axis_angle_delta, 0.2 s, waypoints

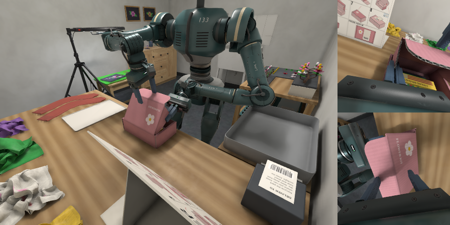R 437 -38 184, -20 2 -98, 97 -9 -21, 75. L 438 59 102, 93 -5 -37, -4 -100 5, 2. Base. Camera 886 371 450, -72 -48 -51, -55 84 -2

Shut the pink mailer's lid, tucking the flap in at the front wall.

right position: 0.6 -0.1 -2.1; rotation: -0.15 -0.99 -0.06 3.9; gripper: 6.8
left position: 0.1 0.0 -0.1; rotation: -0.01 1.00 0.09 0.9; gripper: 0.0
base: 0.0 0.0 0.0
